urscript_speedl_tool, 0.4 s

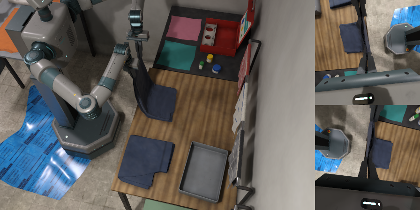R -175 1346 1086, 12 98 18, 97 -8 -22, 5. L -140 1345 1240, 3 97 -23, -97 8 22, 4. Base. Camera 2436, -2 84 54, 100 2 0

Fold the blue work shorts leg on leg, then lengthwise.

speedl(in_tool([-0.003, 0.103, 0.028, 0.24, 0.00, 0.02]), a=5) # right
rq_move(249) # right
speedl(in_tool([-0.006, -0.099, 0.025, -0.23, 0.01, -0.08]), a=5) # left
rq_move(255) # left
set_base([0.000, 0.000, 0.000])
